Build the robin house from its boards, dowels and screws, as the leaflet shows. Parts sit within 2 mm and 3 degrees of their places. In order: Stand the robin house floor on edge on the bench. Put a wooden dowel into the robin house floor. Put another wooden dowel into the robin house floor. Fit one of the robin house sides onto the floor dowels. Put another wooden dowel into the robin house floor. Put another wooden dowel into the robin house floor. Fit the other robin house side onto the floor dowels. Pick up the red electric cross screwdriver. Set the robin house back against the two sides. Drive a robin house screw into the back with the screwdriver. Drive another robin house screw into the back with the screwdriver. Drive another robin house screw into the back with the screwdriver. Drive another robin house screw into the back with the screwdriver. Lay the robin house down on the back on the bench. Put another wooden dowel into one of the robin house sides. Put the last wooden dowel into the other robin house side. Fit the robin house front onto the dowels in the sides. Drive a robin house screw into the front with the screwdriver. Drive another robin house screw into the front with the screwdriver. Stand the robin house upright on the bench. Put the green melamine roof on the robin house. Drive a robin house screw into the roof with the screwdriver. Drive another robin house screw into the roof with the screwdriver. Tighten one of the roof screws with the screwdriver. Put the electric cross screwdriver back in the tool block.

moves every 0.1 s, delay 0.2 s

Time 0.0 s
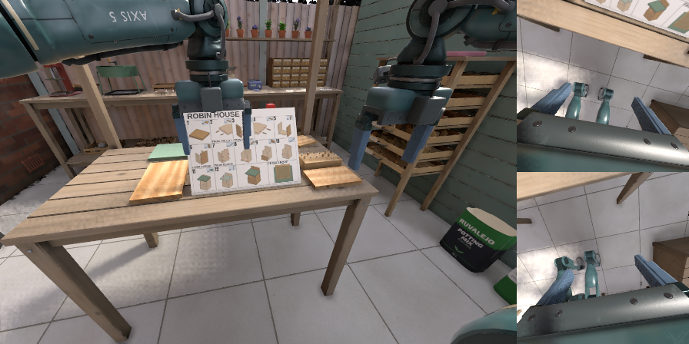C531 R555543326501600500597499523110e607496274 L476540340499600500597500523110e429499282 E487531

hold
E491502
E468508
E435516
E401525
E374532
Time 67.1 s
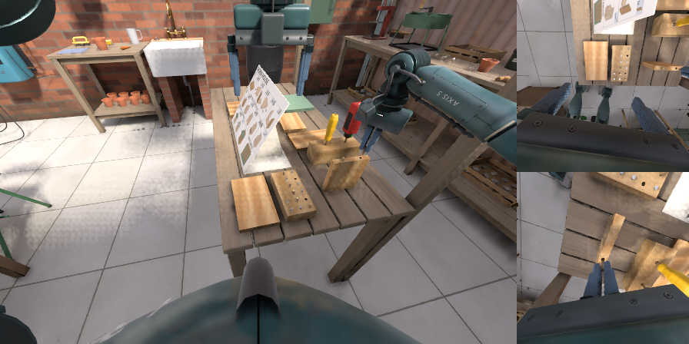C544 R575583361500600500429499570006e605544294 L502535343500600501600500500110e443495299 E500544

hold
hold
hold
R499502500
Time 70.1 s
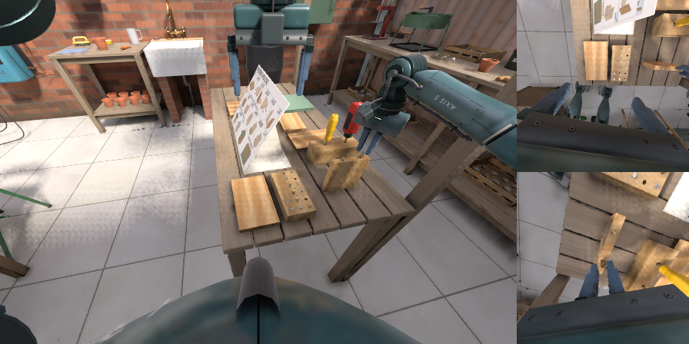C544 R574585361500600501429499570016e605545293 L502535343500600501600500500110e443495299 E500544

hold
hold
hold
R500503500
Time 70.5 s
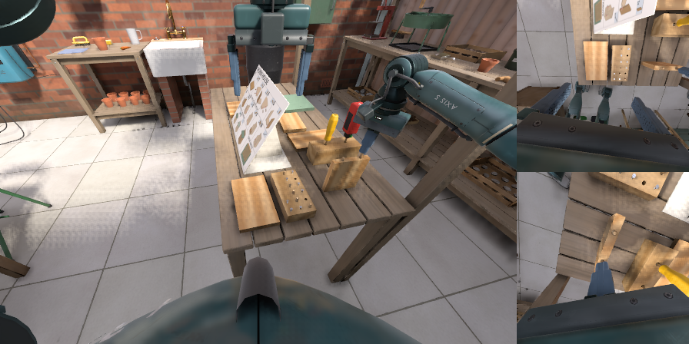C544 R574585361499600501429499570000e605545293 L502535343500600501600500500110e443495299 E500544

R500508500
R500513500
R500519499
R501524499
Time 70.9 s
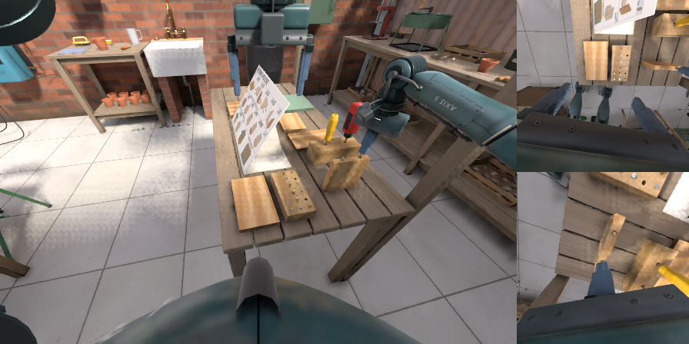C544 R574586362499600502429498570000e606545294 L503535343500600501600500500110e443495299 E500544

R501525500
R501525500
R501525499
R501525499
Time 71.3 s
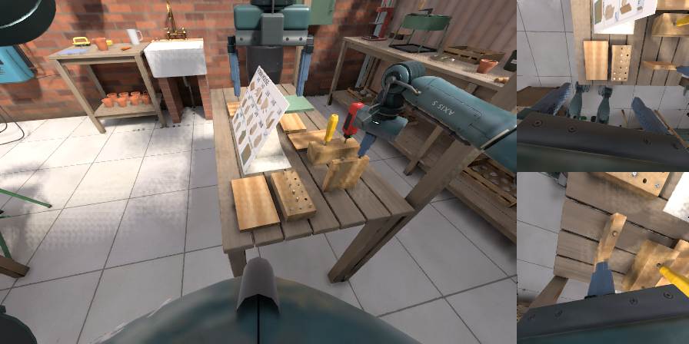C544 R574588362499600503429497570000e606547294 L503535344500600501600500500110e444495299 E500544

R501525499
R501525499
R501526499
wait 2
R500516499499500500500
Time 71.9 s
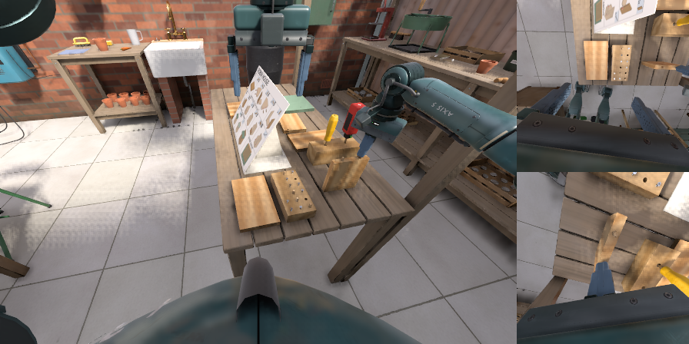C544 R575589362499600503429497570000e606547294 L503535344500600501600500500110e444495300 E500544

R500508500500500500500
R500502501
R500498500
R500492500
R500486500
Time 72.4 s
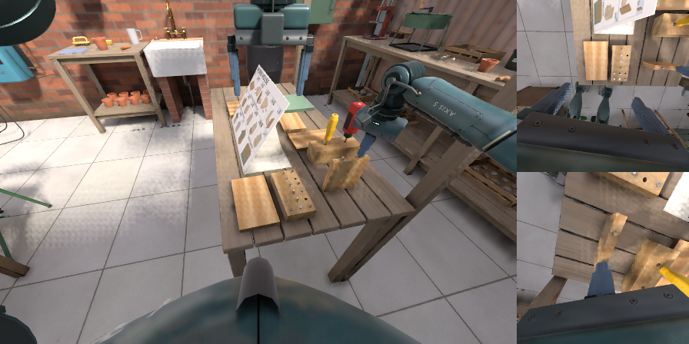C544 R574588362499600504429497570000e606547292 L502535343500600501600500500110e443495299 E500544

R500485500
R500488500
R500493500
hold
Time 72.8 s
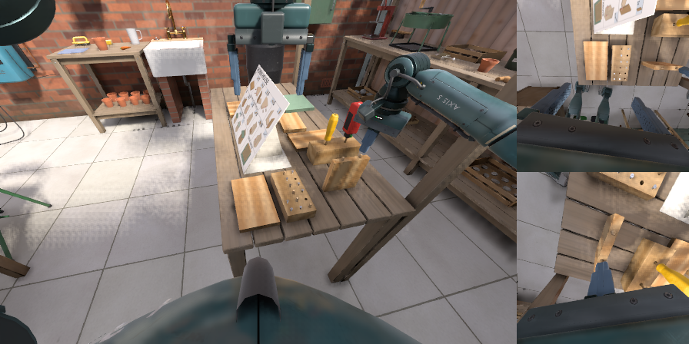C544 R574584361499600503429497570000e606545293 L503535343500600501600500500110e443495299 E500544

hold
hold
hold
hold
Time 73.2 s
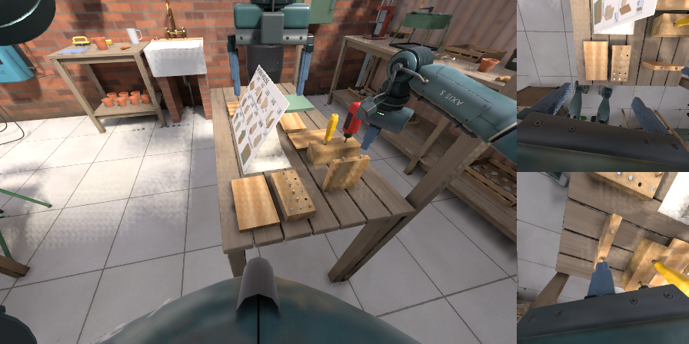C544 R574582361499600503429497570000e606544293 L503535343500600501600500500110e443495299 E500544

B496501502
B486505509
B473510517
B460515525
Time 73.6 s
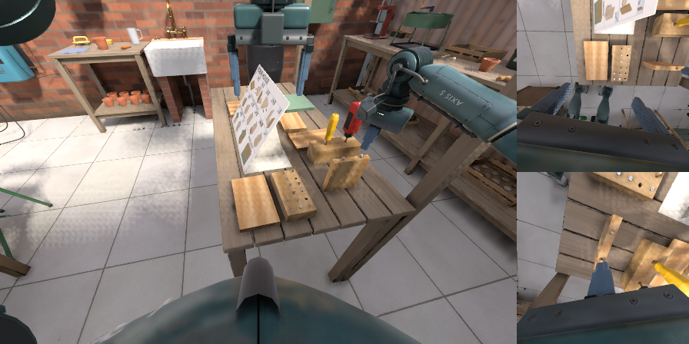C544 R574582361499600503429497570000e606544293 L502535343499600500600501500110e443495299 E500544

B450518531
B443520536
B441521537
B443520536
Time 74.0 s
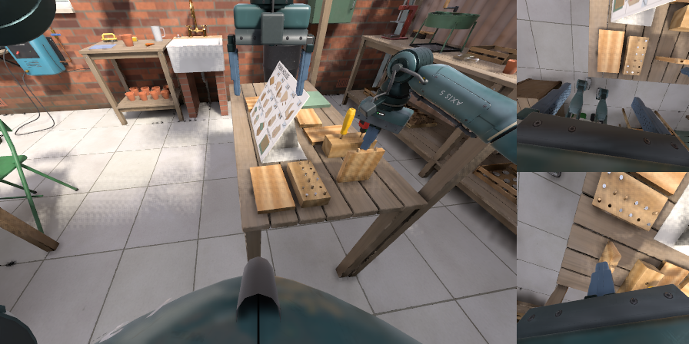C544 R574582361499600503429497570000e608544294 L502535343500600500600500500110e445495302 E500544

B448518533
B457516528
B468512521
B481507512
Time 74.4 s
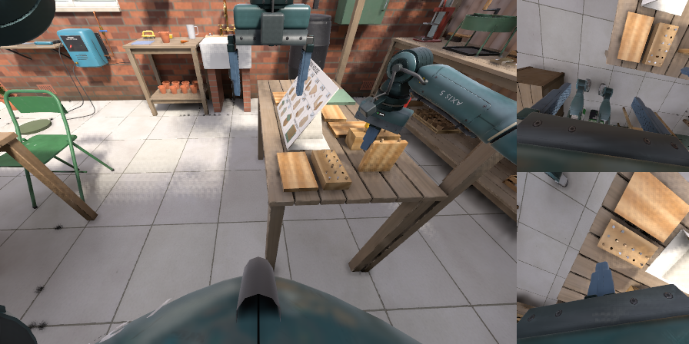C544 R574582361499600503429497570000e608544295 L503535343500600501600500500110e445495302 E500544

hold
hold
hold
hold
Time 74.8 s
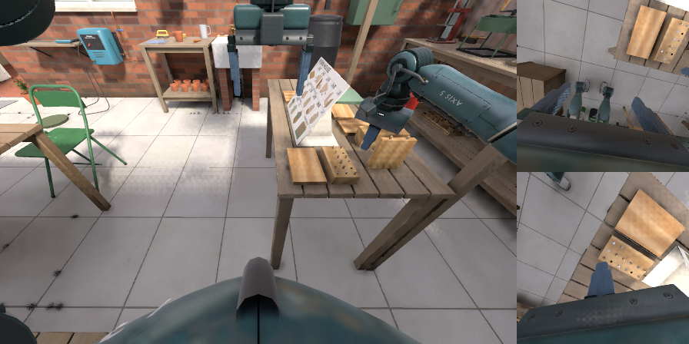C544 R574582361499600504429497570000e606544293 L502535343500600501600500500110e443495299 E500544

hold
hold
hold
R499501501501496500540
R498502502501491499540
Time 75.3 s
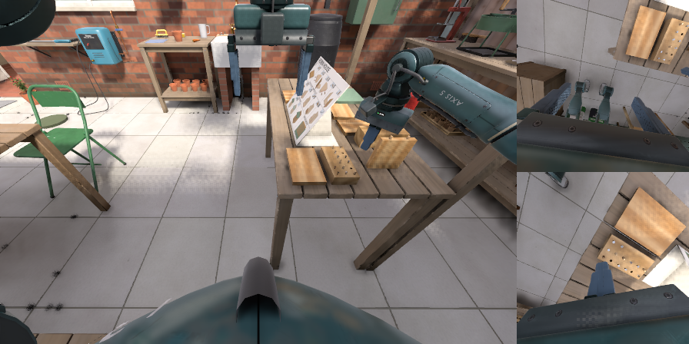C544 R574582361499600503429497570000e606544293 L502535343500600501600500500110e443495299 E500544

R496504504502484498540
R493505506503477498540
R492507507504471497540
R492508508504468497534
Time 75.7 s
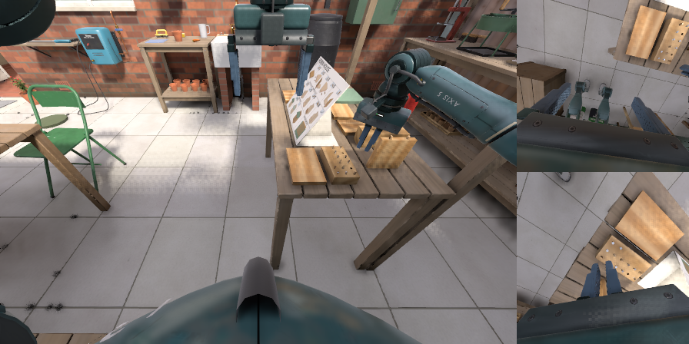C544 R573583362500600505421497561017e606544293 L502535343500600501600500500110e443495299 E500544

R491508508503468497500
R491507509503468496500
R491507509504467495500
R491507508504467495500
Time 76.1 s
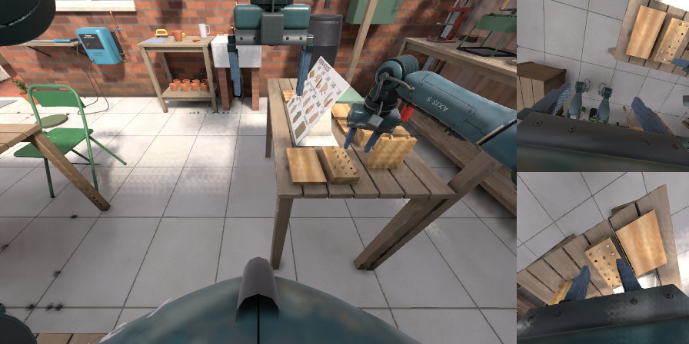C544 R570586365500600510402498521053e604545295 L502535343500600501600500500110e443495299 E500544

R491508508503467495500
R491508508503467495500
R491508508504467495500
R490508508504466494500
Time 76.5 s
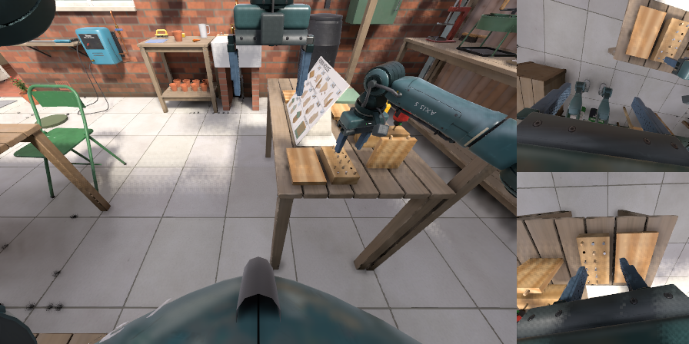C544 R566589369502599515404506473060e602546296 L502535343500600501600500500110e443495299 E500544

R490507509503467493500
R490507509503467493500
R491508509503467493500
R491508508503468493500
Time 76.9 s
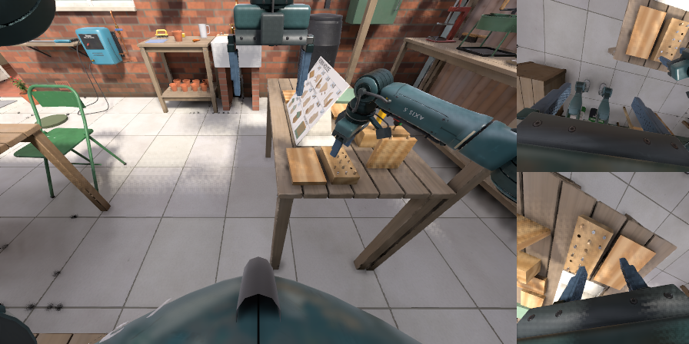C544 R562592372502598521428516432060e600547297 L502535343500600501600500500110e443495299 E500544

R491508508503469492500
R491508508503469492500
R491507508503469492500
R490507508503469491500
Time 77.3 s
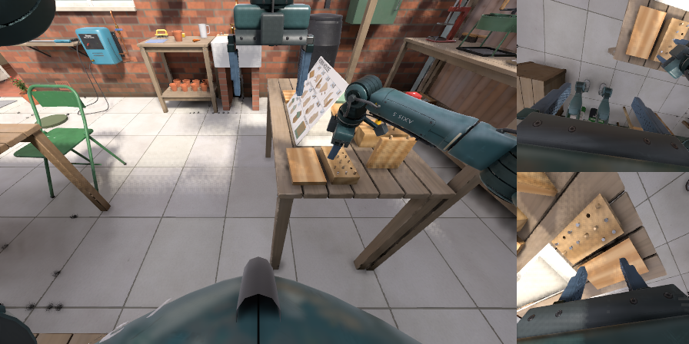C544 R558596376502597525469525408060e598547299 L502535343500600501600500500110e443495299 E500544

R490507508503468490500
R490507509503469490500
R491508509503469490500
R491508508503469490500
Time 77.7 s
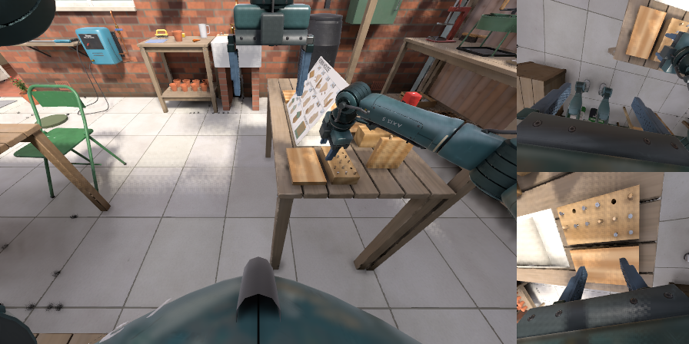C544 R553599379501595530516529406060e595548301 L502535343500600501600500500110e443495299 E500544

R490507508503469490500
R491507508503469489500
R491508508503469488500
R490508508503469488500
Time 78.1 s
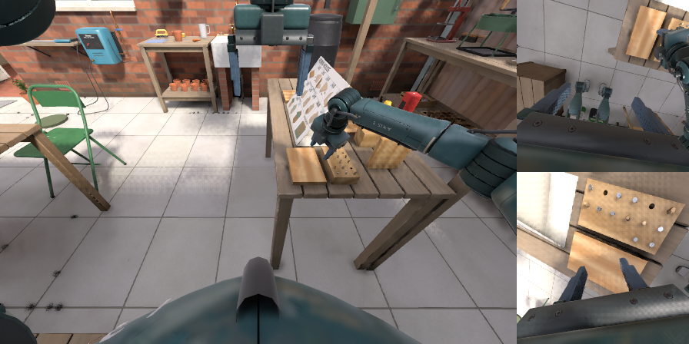C544 R549602383501594535560527425060e592548302 L502535343500600501600500500110e443495299 E500544

R490508508502470488500
R491508509502470488500
R490509508503471488500
R492512507503475489500
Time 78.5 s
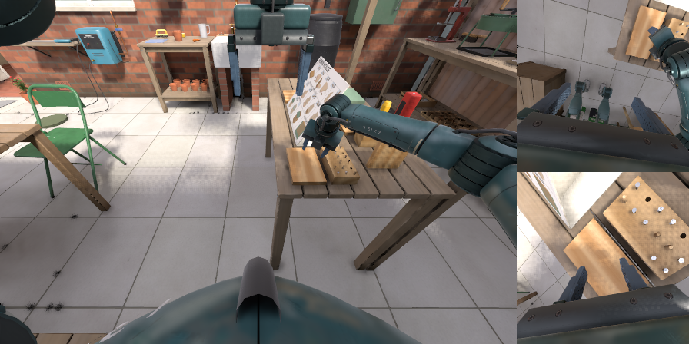C544 R545605386501592539590516460060e589549304 L502535343500600501600500500110e443495299 E500544

R494516504502482492500
R497519503501488495500
R498517501
R499511501500498499500
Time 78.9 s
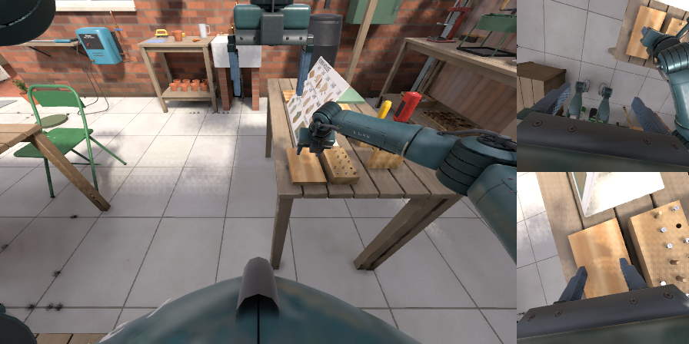C544 R542610389500591542600502495060e585550305 L502535343500600501600500500110e443495299 E500544

R500506500
hold
hold
hold
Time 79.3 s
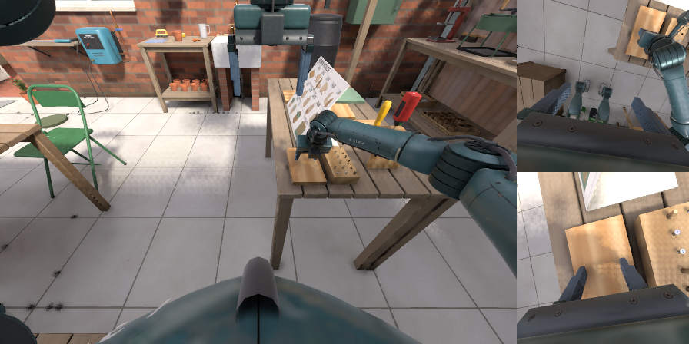C544 R541616390500591542600500501060e584553306 L502535343500600501600500500110e443495299 E500544

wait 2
R499503501
R498510502
R498515501
R499514501
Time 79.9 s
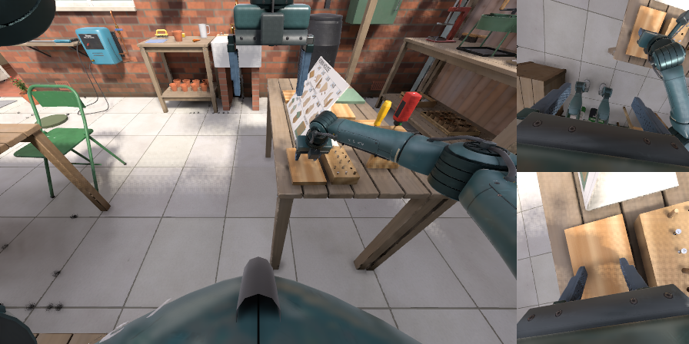C544 R541617390500591542600500501060e584553306 L502535343500600501600500500110e443495299 E500544

R500513500
R500516500
R500519498
R500521495
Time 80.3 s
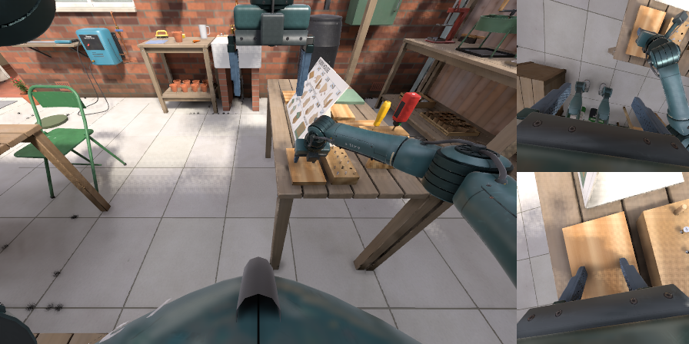C544 R541619391500590543600500501060e582555307 L503535344500600501600500500110e443495299 E500544

R499522489
R498523480
R497523470
R498524464
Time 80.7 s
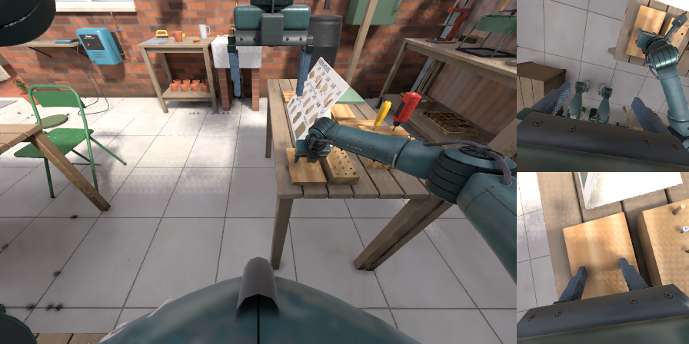C544 R541619390500589546600500501060e584555306 L503535344500600501600500500110e443495299 E500544

R499524462
R499525461
R499525462
R500525465
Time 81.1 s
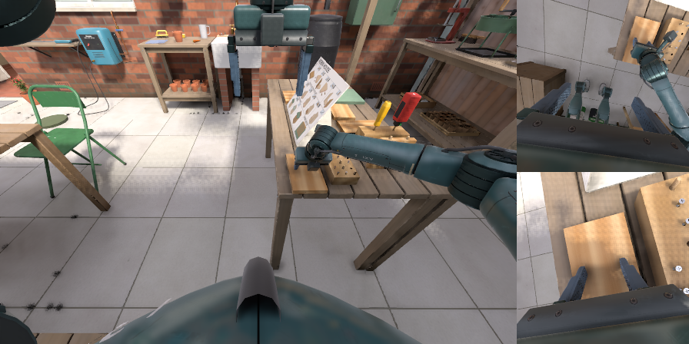C544 R540619379499588547600500501060e591554302 L503535344500600501600500500110e443495299 E500544

R500525471
R501526476
R501525482
hold
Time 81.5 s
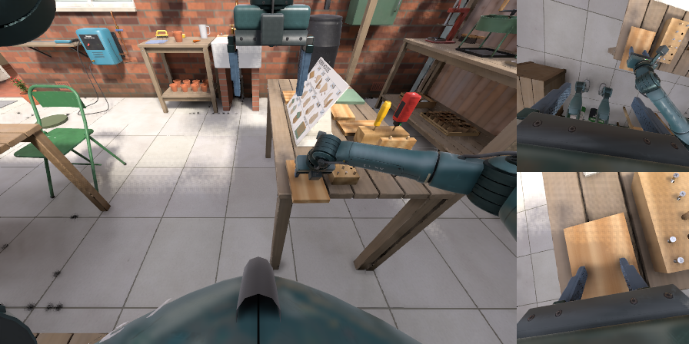C544 R539619370499588547600500501060e597554299 L503535344500600501600500500110e443495299 E500544

hold
hold
R501516494497500500500
R500507499500500501500
R499500500500500502500
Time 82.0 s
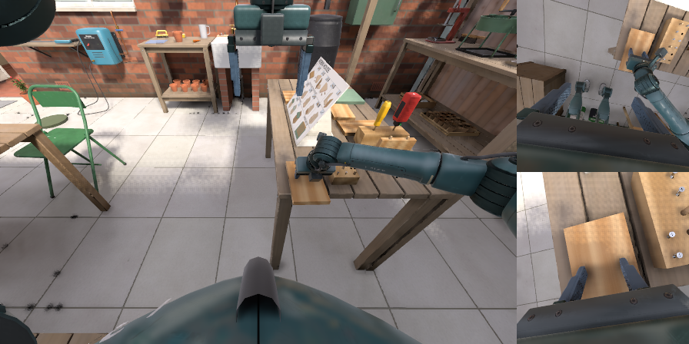C544 R539619368499588547600500501060e598554298 L503535344500600501600500500110e443495299 E500544

R499496499499499503500
R499495499499499503500e503510495
Re502521492
Re499527492
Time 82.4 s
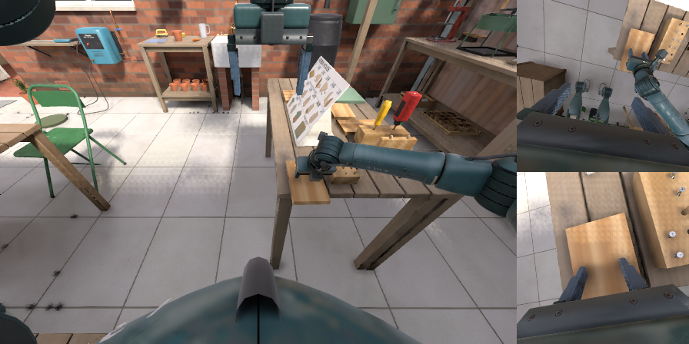C544 R538618368497588548600503502060e599554297 L502535343500600500600500500110e443495298 E500544

Re497527492
R500502500e495527492
Re494527491
R500502499e492528491
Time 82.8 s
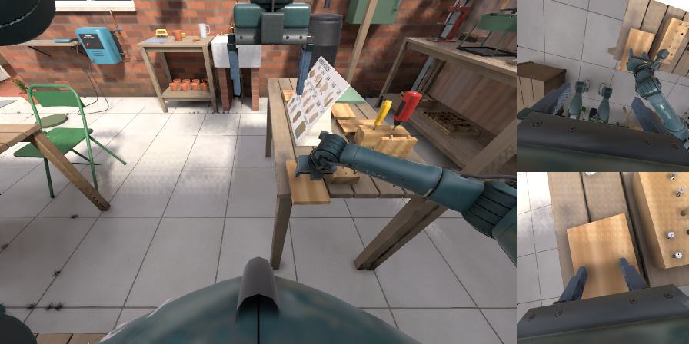C544 R538617368496588548600504502060e599564294 L502535343500600501600500500110e443495298 E500544

Re490527491
Re488526491
R500501500e486525491
Re484526491
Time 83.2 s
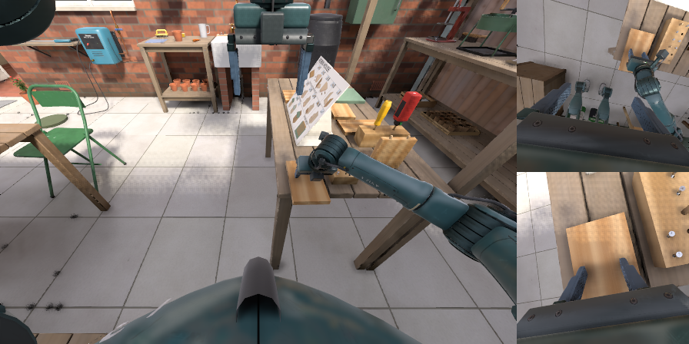C544 R538617368496588548600504502060e595575290 L502535343500600501600500500110e443495299 E500544

R500500499500500501491e484524491
R498490497501498507500e499512490
R496478496503496515500
R495471494505495522500
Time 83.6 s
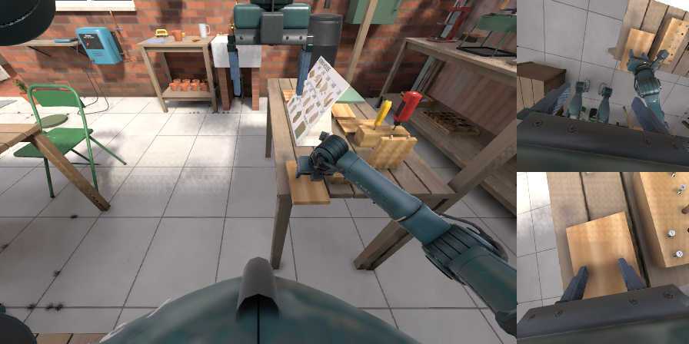C544 R538617368494587548600506502052e589586286 L502535343500600500600500500110e443495299 E500544

R494470492507496527500
R494470491507497530500
R494471491507498532500e515512469
R495475488507501532500e510516465
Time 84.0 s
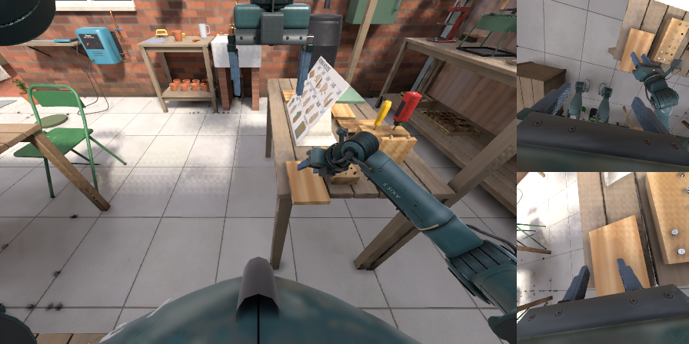C544 R536605365463576553592537510051e597587279 L502535343500600501600500500110e443495299 E500544

R496482484505503532500e506518461
R497491480503506531500
R497499477501508531500
R498505474499510530500
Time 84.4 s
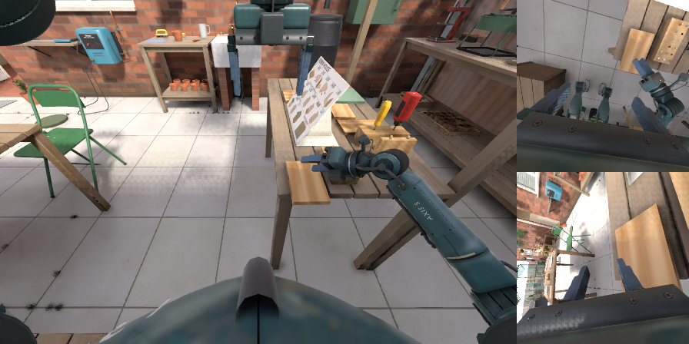C544 R534596359435548559566574513051e602593265 L503535343500600501600500500110e443495299 E500544

R500508473498512530500
R501512474497516528500e477523445
R503516477496519526500e468522445
R503522480496522522500e458520447
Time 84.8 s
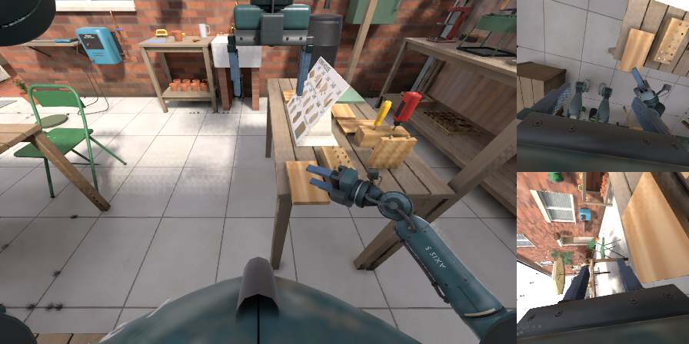C544 R534597348430519569529595504051e600601244 L502535343500600500600500500110e443495299 E500544

R504528484497524518500e445518450
R505536486498527512500
R506540489499529506500
R505539490501528500500
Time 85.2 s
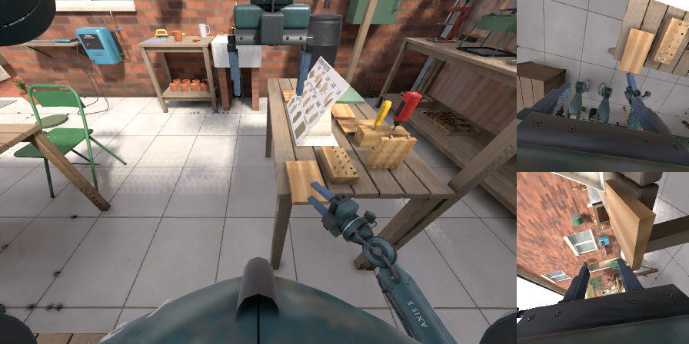C544 R536607340453504588498600494051e582610221 L502535343500600500600500500110e443495299 E500544

R505534491503524496500
R504523493503518495500
R502515495502512496500
R501507498502506497500
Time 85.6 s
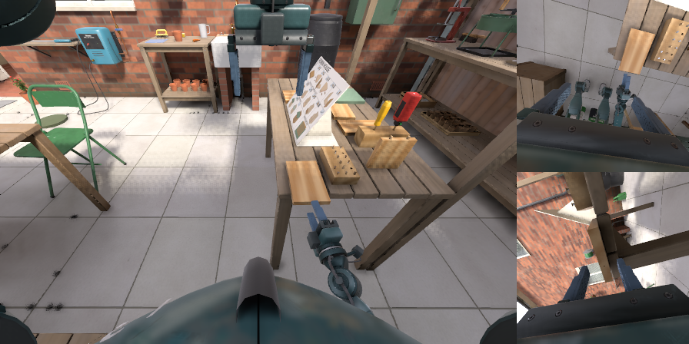C544 R539621337489502599497600498051e558612209 L503535343500600501600500500110e443495299 E500544

hold
R501500500500500500500
R500500500
hold
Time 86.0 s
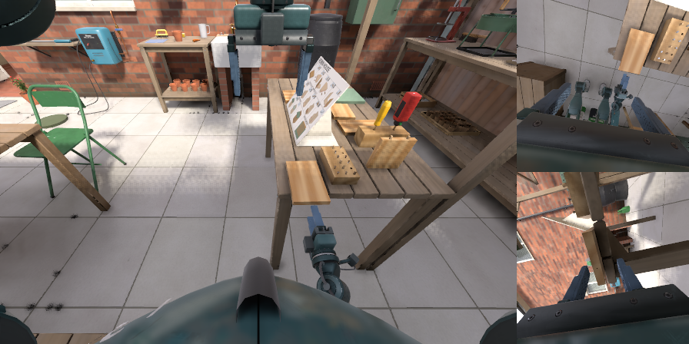C544 R539624336497500600500600500051e555611208 L502535343500600501600500500110e443495299 E500544

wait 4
R501500501
hold
hold
hold
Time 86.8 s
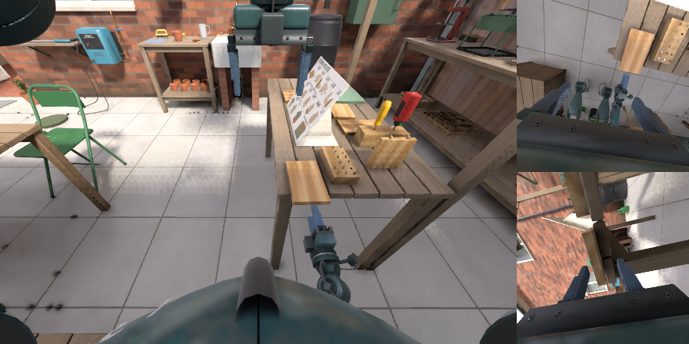C544 R539624336497500600500600500051e555611208 L502535343500600501600500500110e443495299 E500544

R500499503e500501503
R500498506e499502505
R500498505e501502505
Re505501503
R500500501500501500490e508501503
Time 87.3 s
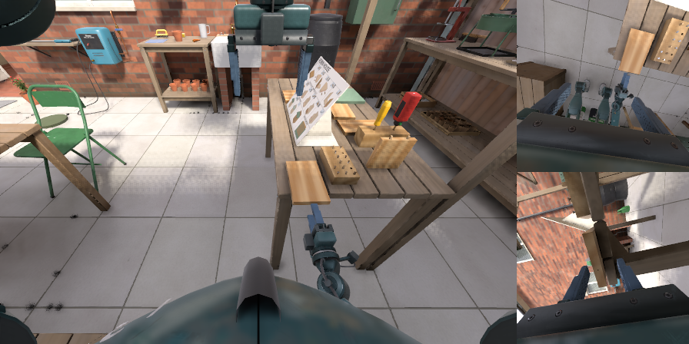C544 R539624338497500600500600500051e555612209 L502535343500600501600500500110e443495299 E500544

R501498508e501502508
R500495516e490504513
R500495514e494504512
R500498507e509502508
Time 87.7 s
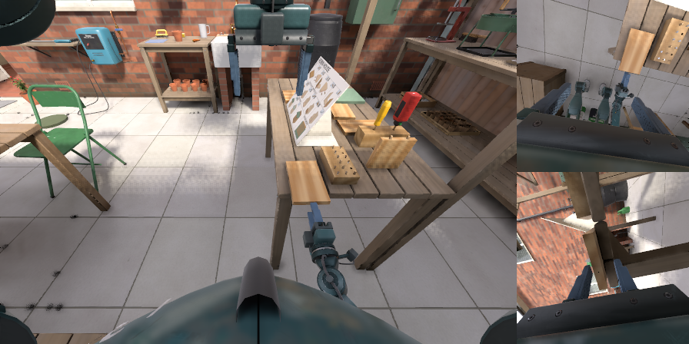C544 R539623340498500600500600500041e556613211 L503535343500600501600500500110e443495299 E500544

R501500501e524501507
R501500500e533500509
Re538499512
Re540496516
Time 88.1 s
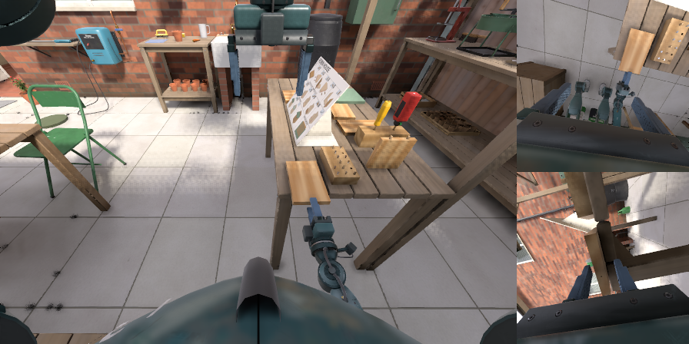C544 R539622343498500600500600500041e559613215 L502535343500600501600500500110e443495299 E500544

R501499501500501500500e540494520
Re538493522
Re536492524
R500499500e533490525
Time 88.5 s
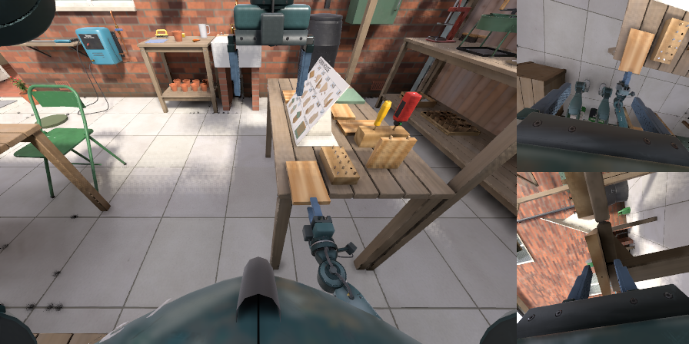C544 R539622343499500600499600500041e575612222 L503535343500600501600500500110e443495299 E500544

R500499501501500499500e531487528
R500499501e528486529
Re525486529
Re522486529
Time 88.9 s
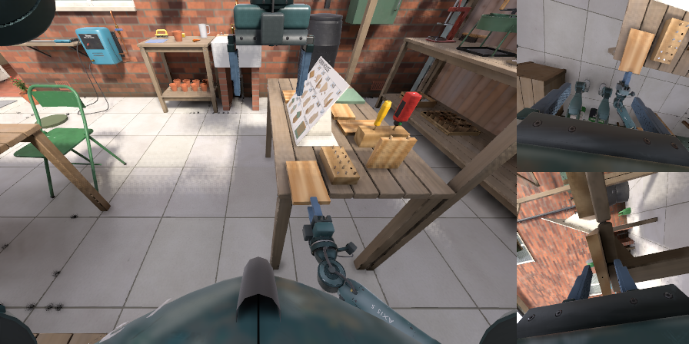C544 R539622343499500600500600500041e589608232 L503535343500600501600500500110e443495299 E500544

R500499501e519484530
Re516484530
R500499501e513484529
Re511484529
